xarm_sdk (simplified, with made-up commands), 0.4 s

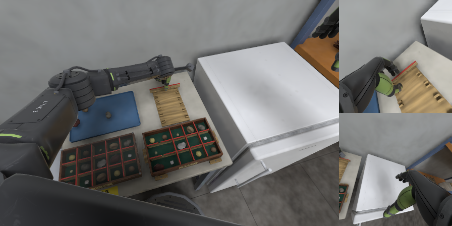R 471 -260 443, 0 0 -100, 100 0 0, 96, tips 15 -12 123, 21 106 124, 4 106 125, -13 107 122, -28 104 102. L 635 147 72, -1 0 -100, -94 -34 1, 30, tips 15 -24 124, 24 -69 125, 6 -69 125, -10 -40 66, -21 -39 60. Base. Head 12 56. Camera 94 13 659, 54 11 -83, 20 -98 0
right.set_servo_cartesian([471.3, -259.9, 442.6, -179.9, 0.0, 90.0])
right.set_gripper_position(850)
right.move_thumb(14.9, -12.0, 123.1)
right.move_index(21.1, 105.6, 124.2)
right.move_middle(3.9, 106.3, 125.3)
right.move_ring(-12.6, 106.7, 121.6)
right.move_little(-28.1, 104.4, 102.2)
left.set_servo_cartesian([635.0, 146.5, 72.2, 179.6, 0.2, -69.9])
left.set_gripper_position(267)
left.move_thumb(15.0, -24.1, 124.1)
left.move_index(24.1, -69.1, 125.2)
left.move_middle(6.1, -69.3, 124.9)
left.move_ring(-9.8, -40.2, 66.5)
left.move_little(-21.0, -38.9, 59.6)
base.move(0.0, 0.0, 0.0)
head.move(11.7, 56.1)

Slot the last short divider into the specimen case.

right.set_servo_cartesian([471.5, -260.6, 442.3, -179.9, 0.0, 90.0])
left.set_servo_cartesian([661.5, 155.5, 64.6, 180.1, 0.2, -63.2])
left.move_thumb(14.9, -23.6, 124.3)
left.move_index(24.6, -69.0, 125.3)
left.move_middle(6.8, -69.6, 124.6)
left.move_ring(-9.9, -39.9, 66.1)
left.move_little(-20.6, -38.9, 59.7)
base.move(0.0, 0.2, 0.0)
